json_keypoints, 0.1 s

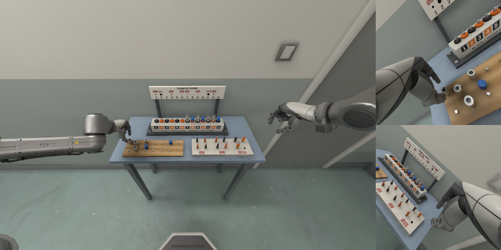R 510 -358 232, 19 7 -98, 92 34 21, 17, tips 15 28 134, 17 73 135, 7 47 80, -11 44 72. L 598 331 63, 3 0 -100, -100 0 -3, 18, tips 15 -27 134, 17 -74 136, 7 -47 80, -11 -44 72. Base. Head 0 43. Camera 137 0 593, 72 0 -69, 0 -100 0
{"right": {"points": [486.7, -366.3, 349.0, 493.2, -363.8, 227.8, 526.7, -351.5, 235.3], "thumb": [14.8, 27.7, 134.1], "index": [16.5, 73.4, 135.1], "middle": [6.6, 47.4, 80.5], "ring": [-11.0, 43.7, 71.5]}, "left": {"points": [594.6, 330.5, 183.0, 579.4, 330.5, 62.5, 617.0, 330.6, 63.6], "thumb": [14.6, -26.7, 134.4], "index": [16.6, -74.2, 135.7], "middle": [6.7, -46.9, 80.0], "ring": [-10.6, -43.8, 71.6]}, "base": [0.0, 0.0, 0.000], "head": [0.000, 0.758]}

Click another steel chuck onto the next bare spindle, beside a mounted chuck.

{"right": {"points": [486.6, -366.0, 349.1, 492.9, -363.6, 227.8, 526.8, -351.1, 235.5], "thumb": [14.6, 27.7, 134.2], "index": [15.7, 74.0, 135.4], "middle": [6.5, 47.4, 80.4], "ring": [-11.0, 43.7, 71.9]}, "left": {"points": [592.8, 330.1, 167.2, 578.3, 330.2, 46.5, 616.3, 330.3, 48.0], "thumb": [14.7, -27.4, 134.4], "index": [16.3, -74.6, 135.6], "middle": [6.6, -47.0, 80.2], "ring": [-10.6, -43.8, 70.8]}, "head": [-0.001, 0.756]}
